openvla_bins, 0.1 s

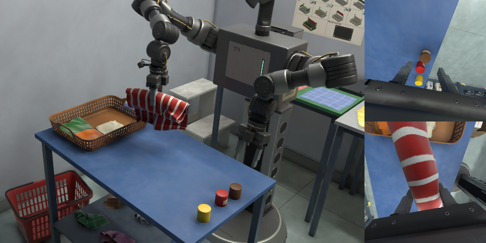R -107 -90 1700, -7 88 47, 37 -41 83, 59. L 230 138 1492, -24 93 28, 72 37 -58, 64. Base. Camera 947, 7 -88 -47

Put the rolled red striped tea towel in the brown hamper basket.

123 126 126 129 122 124 115 128 128 128 128 128 128 150 128 128 128
